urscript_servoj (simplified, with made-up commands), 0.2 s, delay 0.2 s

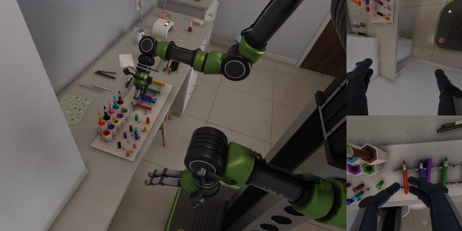R joints 5 8 79 38 -87 81, 530 -197 87, 9 -4 -100, 1 -100 4, 16, tips 0 -17 145, 12 16 146, -12 16 147. L joints 1 -42 140 0 -110 0, 246 222 206, 47 0 -88, -88 0 -47, 126, tips 0 75 145, 12 -74 147, -12 -74 147. Torso joints 740. Base. Camera 230 464 785, 13 -65 -75, -95 -31 11
right: servoj([0.0874, 0.1447, 1.3798, 0.6610, -1.5259, 1.4085])
right: rq_move(222)
right: set_thumb([0.000, -0.017, 0.145])
right: set_index([0.012, 0.016, 0.146])
right: set_middle([-0.012, 0.016, 0.147])
left: servoj([0.0094, -0.7298, 2.4379, 0.0001, -1.9165, -0.0084])
left: rq_move(0)
left: set_thumb([0.000, 0.075, 0.145])
left: set_index([0.012, -0.074, 0.147])
left: set_middle([-0.012, -0.074, 0.147])
set_torso([0.740])
set_base([0.000, 0.000, 0.0000])

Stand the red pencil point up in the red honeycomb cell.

right: servoj([0.0812, 0.2905, 1.0860, 0.6190, -1.5350, 1.4619])
right: rq_move(223)
left: servoj([0.0098, -0.7323, 2.4390, 0.0001, -1.9144, -0.0089])
set_base([0.000, 0.000, 0.0001])
